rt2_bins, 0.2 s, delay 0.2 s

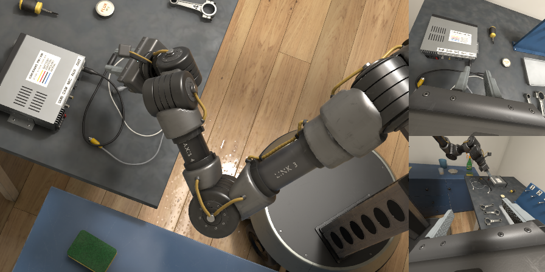R 554 -3 1143, -30 88 -37, 82 44 36, 110. L 479 549 991, 65 31 -69, 51 -86 9, 32. Camera -44 827 2243, 21 -27 -94, -52 -84 12

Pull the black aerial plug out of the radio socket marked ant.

0 128 128 128 128 128 128 0 132 132 120 129 136 137 190
